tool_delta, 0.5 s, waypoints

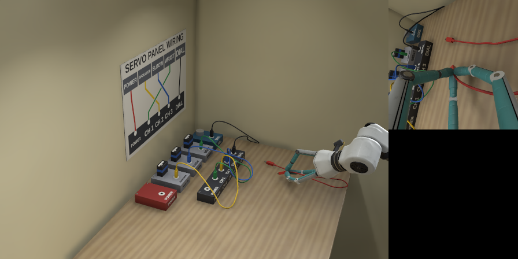R 311 781 1240, -50 57 65, 35 82 -46, 1, tips 0 -6 199, 6 3 199, -7 4 199. Base. Camera 1587, 0 46 89, 100 -1 0

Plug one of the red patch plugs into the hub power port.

R487483493489497495499t500502499i496499499m504497498 B500500500
